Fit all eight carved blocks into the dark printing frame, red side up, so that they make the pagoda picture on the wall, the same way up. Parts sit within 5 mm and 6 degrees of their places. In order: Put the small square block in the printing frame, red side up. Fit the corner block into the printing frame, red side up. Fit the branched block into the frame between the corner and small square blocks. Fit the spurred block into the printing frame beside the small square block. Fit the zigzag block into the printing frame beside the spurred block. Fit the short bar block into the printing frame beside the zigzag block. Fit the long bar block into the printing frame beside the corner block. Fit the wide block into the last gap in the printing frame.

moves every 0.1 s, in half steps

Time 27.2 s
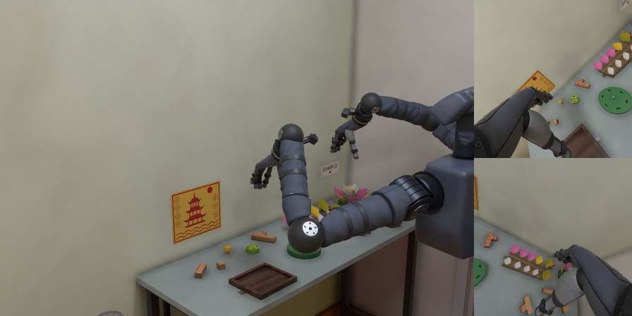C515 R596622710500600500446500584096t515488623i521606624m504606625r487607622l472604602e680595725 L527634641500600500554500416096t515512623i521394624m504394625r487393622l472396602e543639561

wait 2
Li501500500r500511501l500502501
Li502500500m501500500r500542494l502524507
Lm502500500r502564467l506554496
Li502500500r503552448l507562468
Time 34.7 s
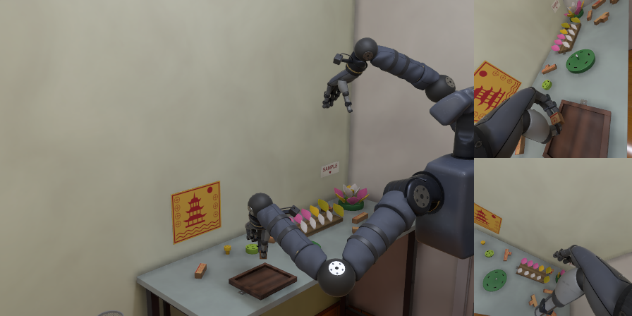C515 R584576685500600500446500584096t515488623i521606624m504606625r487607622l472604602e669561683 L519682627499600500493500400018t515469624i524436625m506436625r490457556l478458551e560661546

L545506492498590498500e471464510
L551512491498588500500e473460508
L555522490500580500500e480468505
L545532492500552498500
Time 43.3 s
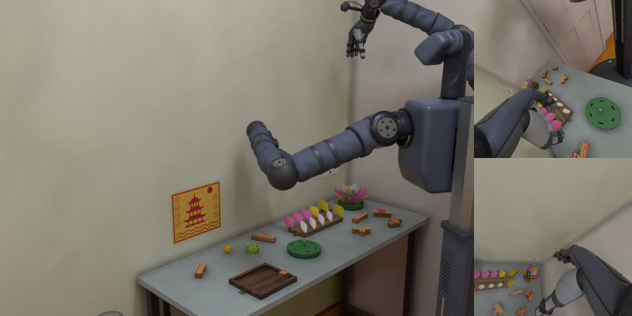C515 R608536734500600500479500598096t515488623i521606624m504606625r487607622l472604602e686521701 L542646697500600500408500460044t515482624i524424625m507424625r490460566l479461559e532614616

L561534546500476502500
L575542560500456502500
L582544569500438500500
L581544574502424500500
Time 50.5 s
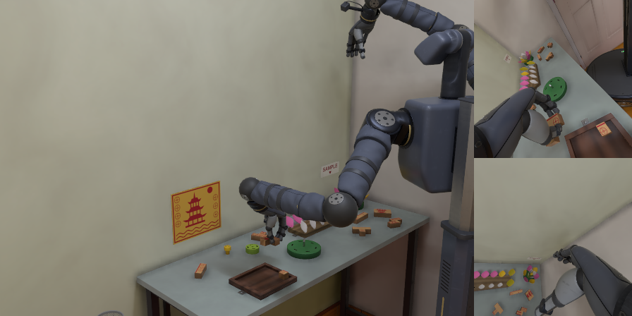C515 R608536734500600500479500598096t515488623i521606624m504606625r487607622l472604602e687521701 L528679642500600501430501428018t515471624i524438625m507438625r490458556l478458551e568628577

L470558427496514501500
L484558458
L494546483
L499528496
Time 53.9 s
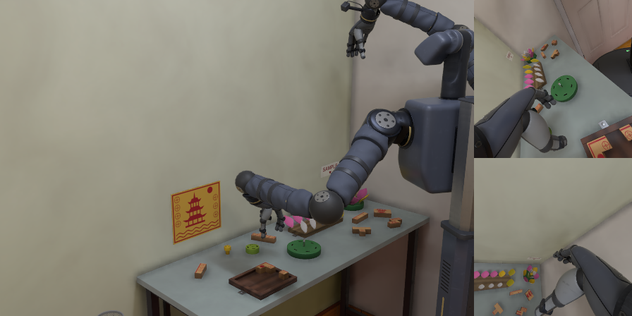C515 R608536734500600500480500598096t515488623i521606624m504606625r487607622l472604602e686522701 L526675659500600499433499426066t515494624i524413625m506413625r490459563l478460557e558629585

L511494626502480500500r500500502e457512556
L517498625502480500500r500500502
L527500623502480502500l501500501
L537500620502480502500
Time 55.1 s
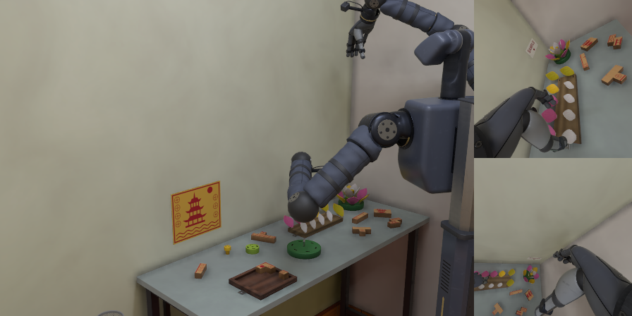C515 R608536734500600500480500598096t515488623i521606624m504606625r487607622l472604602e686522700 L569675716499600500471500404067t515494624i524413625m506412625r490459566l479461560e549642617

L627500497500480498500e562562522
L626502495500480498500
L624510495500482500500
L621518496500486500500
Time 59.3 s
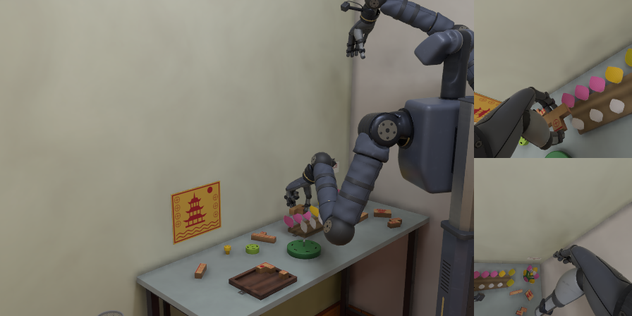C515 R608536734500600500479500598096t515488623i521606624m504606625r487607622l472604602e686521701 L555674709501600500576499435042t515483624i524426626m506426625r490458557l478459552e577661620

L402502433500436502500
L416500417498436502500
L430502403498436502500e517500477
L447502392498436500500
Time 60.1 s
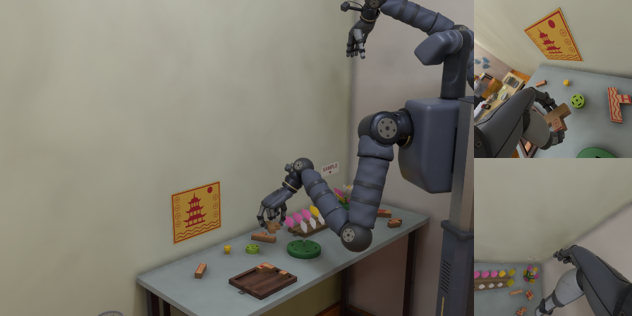C515 R608536734500600500479500598096t515488623i521606624m504606625r487607622l472604602e686522701 L528675666501600501596499528042t515483624i524426626m506426625r490457556l478458551e589662611

L495504377496440501500e545498472
L495512377496448501500e548496469
L496524381498458500500e552492465
L498540395498472500500e557490462
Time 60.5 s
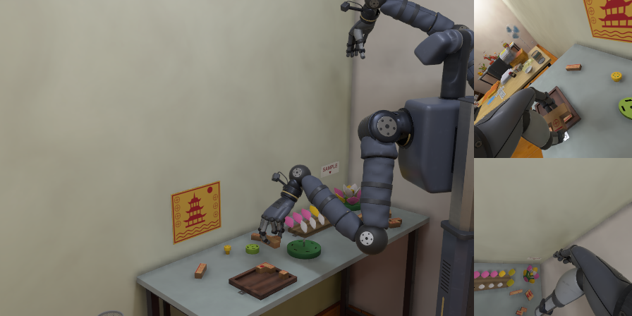C515 R608536734500600500479500598096t515488623i521606624m504606625r487607622l472604602e687521701 L526677640500600501578499563042t515483624i524426626m506426625r490457556l478458551e599662604

L499552415498484500500e556488466
L501556447498492500500e543492478
L501550476e527496490
L499532494
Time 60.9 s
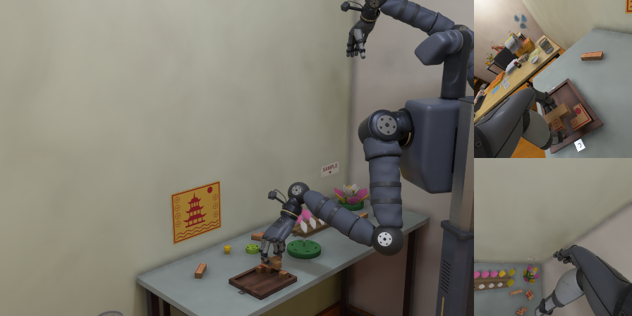C515 R608535733500600500479500598096t515488623i521606624m504606625r487607622l472604602e686522701 L526688628500600500573500568042t515483624i524426626m506426625r490457556l478458551e608660599

L500516498
L500506500
hold
hold
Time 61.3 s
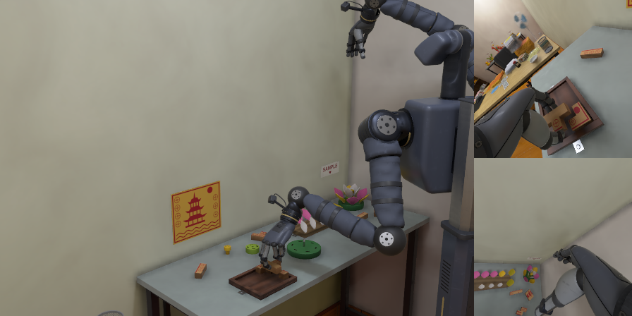C515 R608535733500600500479500598096t515488623i521606624m504606625r487607622l472604602e686522700 L526691627500600500573500568042t515483624i524426626m506426625r490457556l478458551e609660599

hold
L500504502
L502510502500498500500
L502518502
L500522502
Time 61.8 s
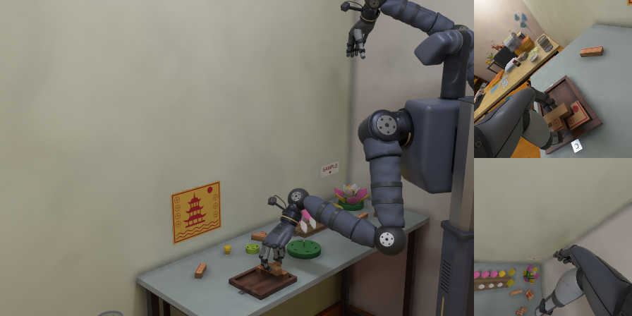C515 R608536734500600500479500598096t515488623i521606624m504606625r487607622l472604602e686522700 L526692628500600500572500569042t515483624i524426626m506426625r490457556l478458551e610660600

L500524500t500482497
L500524500
L499514508
L498504514
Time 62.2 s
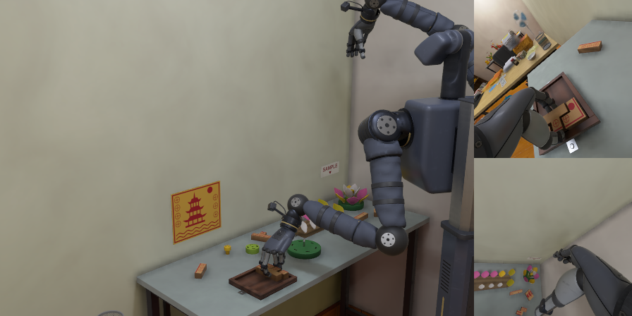C515 R608535733500600500479500598096t515488623i521606624m504606625r487607622l472604602e686522700 L526697628500600500572500569042t514483624i524427626m506426625r490457556l478458551e611661601

L500498512
hold
L500500502
hold
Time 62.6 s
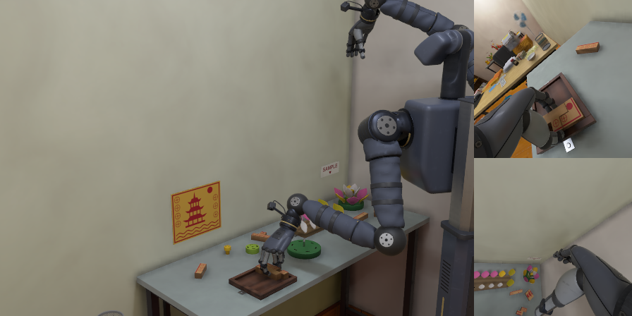C515 R608535733500600500479500598096t515488623i521606624m504606625r487607622l472604602e686522700 L526697630500600500572500569042t514483624i524426626m506426626r490457556l478458551e610661602

Lt501487498i500507499m500507498
Lt500496500i500502500m500502500
L502502502t500501500i500499500m500499500
L502500502t500502500i500498500m500498500
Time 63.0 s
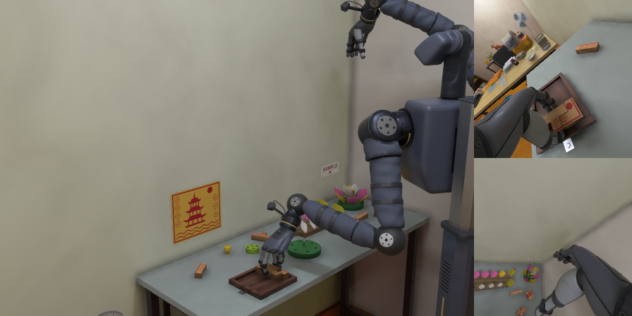C515 R608535733500600500479500598096t515488623i521606624m504606625r487607622l472604602e686522701 L526697630500600500572500569043t514484625i524426626m506425626r490457556l478458551e610661602

L500494502t500503500i500497500m500497500
L500474502t500504500i500496500m500497500
L499452508500504500500t501511500i500488500m500489500r500500503l500502504e481496493
L497438535500518500500t501508500r500501504l500501503e466496490
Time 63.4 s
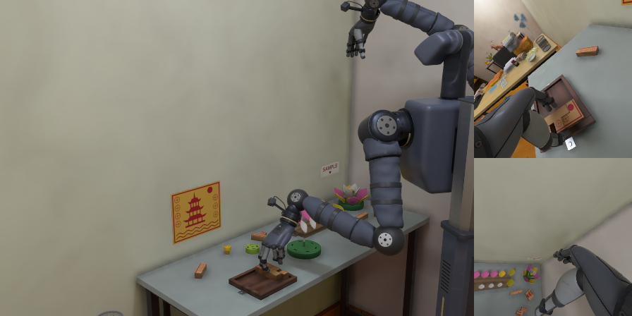C515 R608536734500600500480500598096t515488623i521606624m504606625r487607622l472604602e686522701 L526692631500600500573500568055t514489625i524419626m506420626r490457556l478459552e609661601

L495436563500538500500i500493499r500502507l501502506e456496492
L492454576500560500500m500498499r500501504e453480466
L492474576500578500500r500500504l500500503e456466443
L494486572500588500500r500500502l500500502e462460441
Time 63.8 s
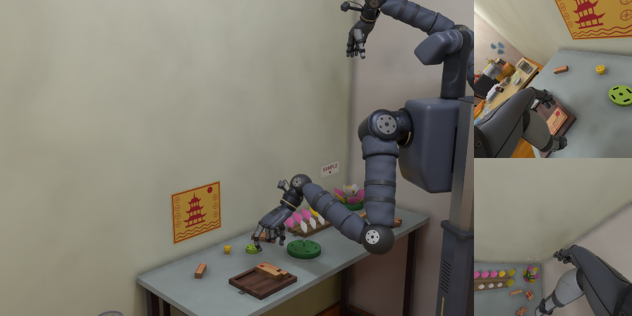C515 R608536734500600500480500598096t515488623i521606624m504606625r487607622l472604602e687521701 L524683644500600499591500540067t515494625i524412625m506412625r490459562l479461557e599657595

L495492569502590500500r500500502e458458445
L495496569502590500500r500500502e449452449
L493498570502590500500r500500502l501500501
L493500570502590500500r500501501
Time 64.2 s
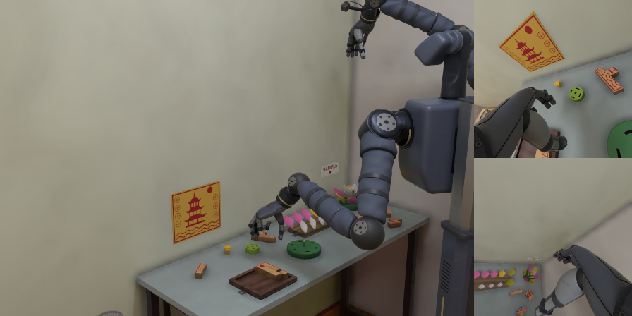C515 R608535734500600500479500598096t515488623i521606624m504606625r487607622l472604602e686522700 L523681661500600499594500467067t515494625i524412625m506413625r490459565l478461559e587647584

L493500570502588500500r500501501
L493500570502588500500
L491500570502590500500
L491502570502590500500
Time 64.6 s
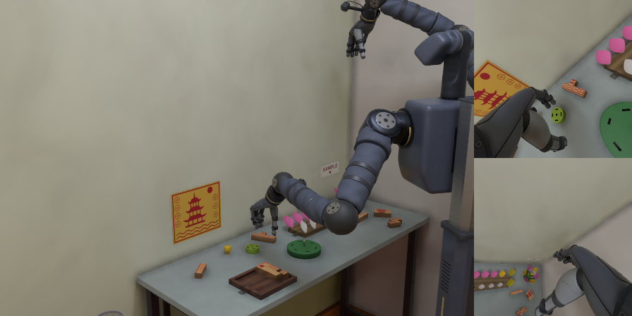C515 R608535733500600500479500598096t515488623i521606624m504606625r487607622l472604602e686522700 L523681674500600499560499420067t515494625i524412625m506413625r490460566l479461559e566633582

L491502570502588500500
L491504570502588500500e400444564
L492506572502586498500e412462583
L492512576502574500500
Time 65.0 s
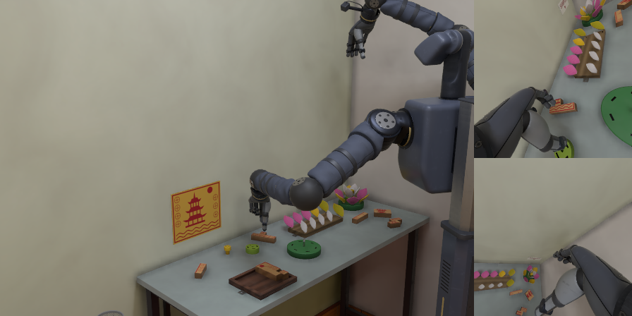C515 R608535733500600500479500598096t515488623i521606624m504606625r487607622l472604602e687521701 L522682691500600499490499400067t515494625i524412625m506413625r490460566l479461559e545621595

L490518578502562500500
L491524564502542500500
L492530545502520500500
L497532523
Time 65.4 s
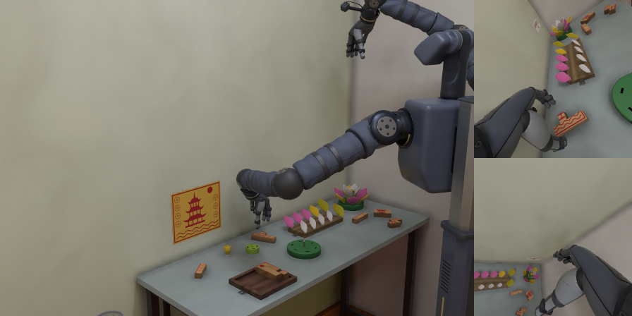C515 R608536734500600500480500598096t515488623i521606624m504606625r487607622l472604602e687521701 L520688705500600499459500409067t515494625i524412625m506413625r490460566l479461559e536621613

L499520508
L500510500
hold
hold
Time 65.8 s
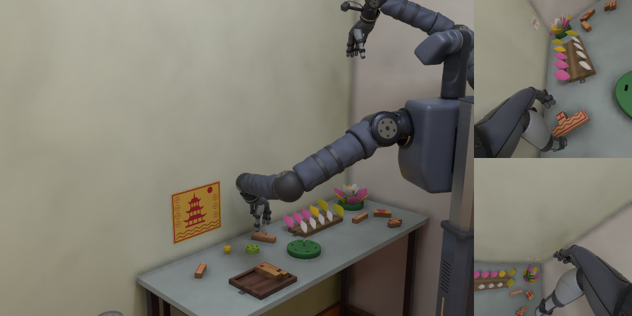C515 R608535734500600500479500598096t515488623i521606624m504606625r487607622l472604602e687521701 L520691706500600500459500409067t515494625i524412625m506413625r490460566l479461559e537623615

L500500500
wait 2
L502502500i500502500m500501500
L502516502t500496500i500506500m500505500
L502532502
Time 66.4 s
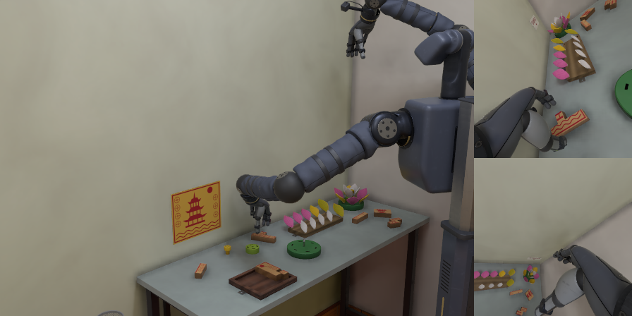C515 R608536734500600500479500598096t515488623i521606624m504606625r487607622l472604602e687521701 L520693706500600500459500409062t515493625i524416625m506415625r490460566l479461559e537624615

L500536502t500496500i500506500m500505500
L500532500t500496500i500506500m500505500
L500520500t500496500m500505500
L502512500t500496500i500505500m500505500
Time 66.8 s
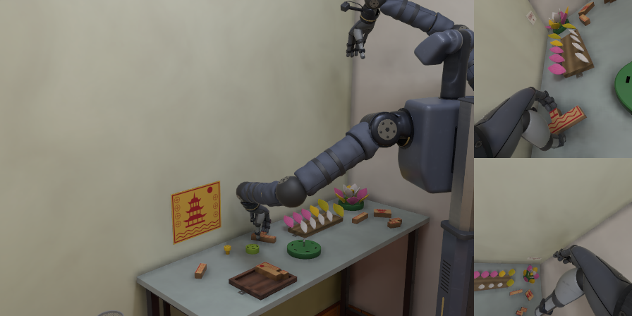C515 R608536734500600500479500598096t515488623i521606624m504606625r487607622l472604602e686521701 L520699706501600500459500409051t515488625i524422625m506421625r490460566l479461559e539628617

Lt500496500i500505500m500505500
Lt500496500m500505500
Lt500496500i500504500m500505500
Lt500501500i500499500m500505500
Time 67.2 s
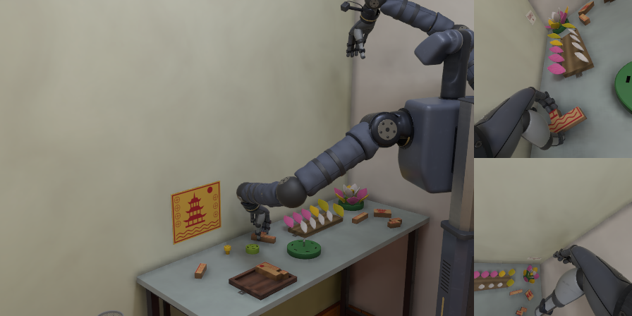C515 R608536734500600500479500598096t515488623i521606624m504606625r487607622l472604602e687521701 L520700706500600500459500409045t515486625i524426625m506426625r490460566l479461559e539629617

Lt500496499i500501500m500501499
L500496500t501488499i499504500m500503499r500500498l500500498
L500476498t501481497i499508499m500505498r500500497
L501450492t501482497m500508498l501500497
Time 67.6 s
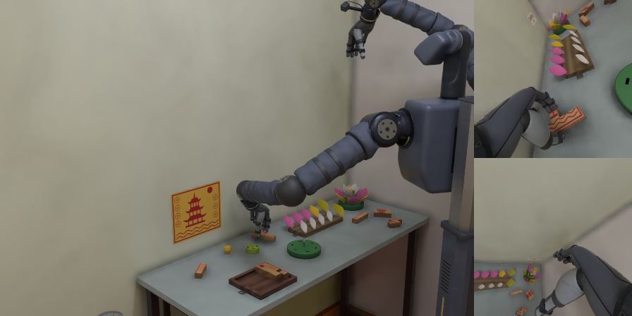C515 R608536734500600500479500598096t515488623i521606624m504606625r487607622l472604602e687521701 L520696706500600500459500409042t515483624i524426626m506426625r490460564l479461558e539627617

L503430465500494500500t501482497i499510498m500510498r500500497e499468448
L507424434500486500500i499511498r500500497l501499498e519478419
L511442406500472500500l500500498e556508393
L510464384500456500500i499510498r500500497l500500498e585520381
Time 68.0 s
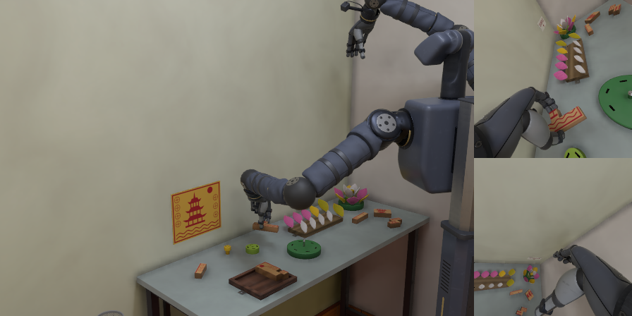C515 R608536734500600500479500598096t515488623i521606624m504606625r487607622l472604602e686522701 L522683690500600500473500404042t515483624i524427625m507427625r490460561l479460555e543624600

L509482372500446500500e603516381
L508490370498444500500r500499497l500499498e623530398
L508498370498444500500e645552424
L508502370500442500500e657558450
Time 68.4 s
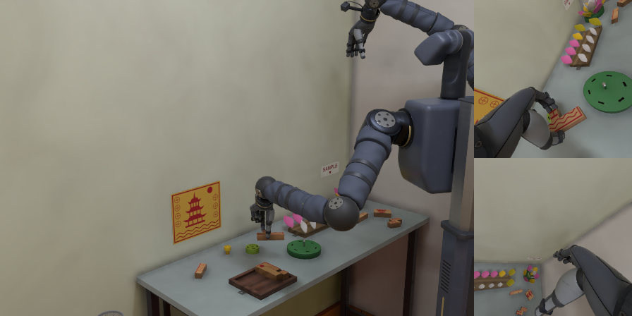C515 R608536733500600500479500598096t515488623i521606624m504606625r487607622l472604602e686522701 L523681663499600501514501401042t515483624i524427625m507427625r490459558l479460553e569631578

L510502369500442498500r500499498l500499498e653546467
L513502371498444498500e645540486
L513506371498444498500e630524494
L513512373500446498500r499499499e614504492
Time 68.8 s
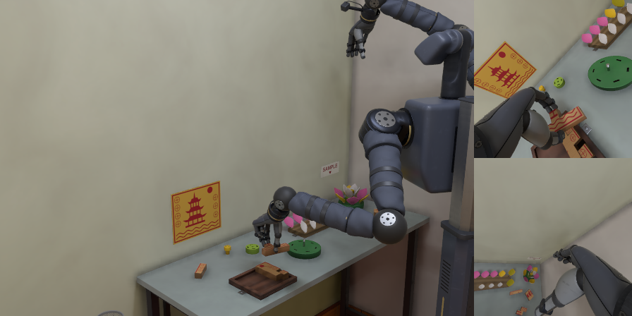C515 R608535734500600500479500598096t515488623i521606624m504606625r487607622l472604602e686521701 L525681635500600501554501416042t515483624i524427625m507427625r491459556l478459551e600639573

L512518379500458500500
L509526392498470500500
L508536422498484498500
L504538457
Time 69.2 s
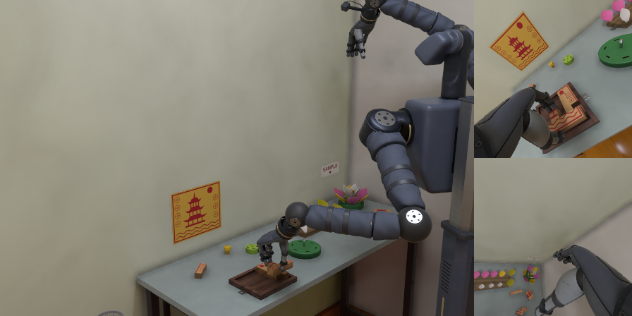C515 R609535733500600500479500598096t515488623i521606624m504606625r487607622l472604602e686521701 L526687615500600500568500427042t515483624i524427625m507427625r490458556l478459551e616637572

L502528484
L499516496
L500506500
L500502500
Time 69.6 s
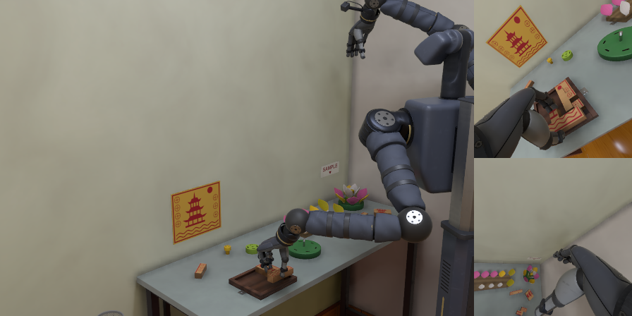C515 R608536734500600500479500598096t515488623i521606624m504606625r487607622l472604602e687521701 L526690613500600500568500427042t515483624i524427625m507427625r490458556l478459551e616637572

hold
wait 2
L502504502500498502500
L503508504
L503516504500498500500
